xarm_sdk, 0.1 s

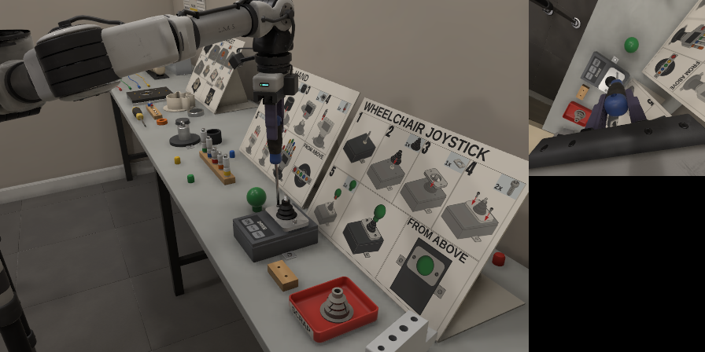R 666 -288 233, 0 0 -100, 80 60 0, 31. Base. Camera 172 -988 541, 50 75 -43, 82 -57 -4
arm.set_servo_cartesian([665.7, -288.3, 233.0, -179.9, -0.1, 126.6])
arm.set_gripper_position(240)
base.move(0.0, 0.0, 0.0)

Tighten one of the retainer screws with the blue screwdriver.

arm.set_servo_cartesian([666.6, -287.2, 231.0, -179.9, -0.1, 97.6])
arm.set_gripper_position(173)
